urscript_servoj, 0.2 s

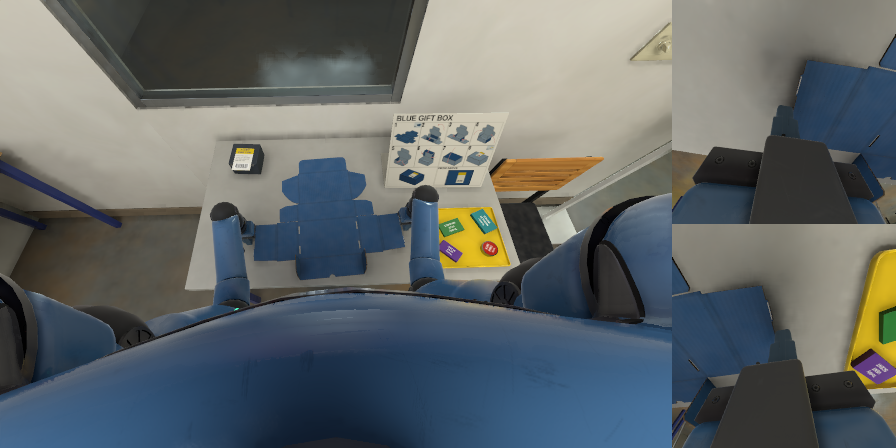R joints 16 4 82 0 -86 -16, 442 -318 36, 0 0 -100, -1 -100 0, 0. L joints 11 4 83 0 -86 -11, 446 288 37, 0 0 -100, -1 -100 0, 0. Torso joints 795. Base. Head -6 66. Camera 90 -6 917, 41 -4 -91, -11 -99 0
servoj([0.2781, 0.0724, 1.4263, 0.0033, -1.5036, -0.2708]) # right
rq_move(255) # right
servoj([0.1951, 0.0629, 1.4406, 0.0006, -1.5079, -0.2007]) # left
rq_move(255) # left
set_torso([0.795])
set_base([0.000, 0.000, 0.0000])
set_head([-0.1056, 1.1505])

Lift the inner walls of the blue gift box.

servoj([0.2799, 0.0843, 1.3549, 0.0026, -1.4416, -0.2725]) # right
servoj([0.1968, 0.0760, 1.3649, 0.0000, -1.4433, -0.2021]) # left
set_base([0.000, 0.000, 0.0003])
set_head([-0.1044, 1.1505])
